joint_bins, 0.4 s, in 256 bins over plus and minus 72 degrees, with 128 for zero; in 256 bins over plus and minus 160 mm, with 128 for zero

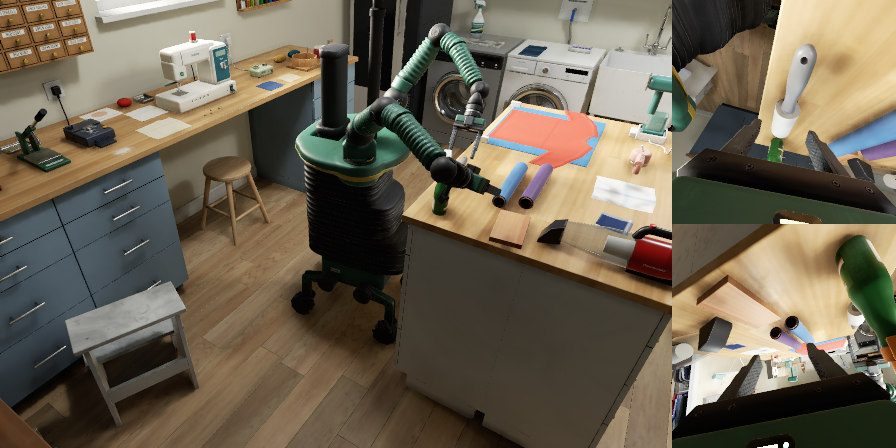R joints 53 49 19 60 42 89 68, 567 -381 1053, 37 77 -52, -91 41 -4, 76. L joints 46 30 68 117 22 40 90, 421 -46 991, -1 -68 -74, 100 -2 0, 76. Torso joints 570. Base. Camera 693 -1721 1785, -36 74 -57, 90 43 0

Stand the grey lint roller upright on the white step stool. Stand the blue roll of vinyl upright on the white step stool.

107 124 128 126 119 125 139 176 128 128 128 128 128 128 128 176 128 128 128 128
